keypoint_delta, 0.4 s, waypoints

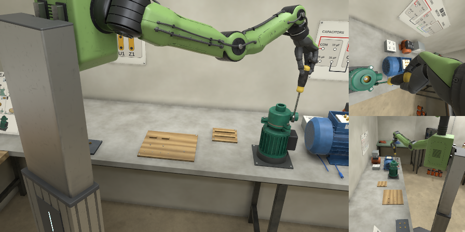R 503 372 1107, 10 92 -37, 78 16 61, 22, tips 16 27 124, 22 64 125, 7 63 125, -10 43 56. Base. Camera 767, 1 46 89, 100 -2 0

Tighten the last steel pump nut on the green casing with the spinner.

R500500502512503509488497491t504541482i499478492m498484493r500500500 B500500500
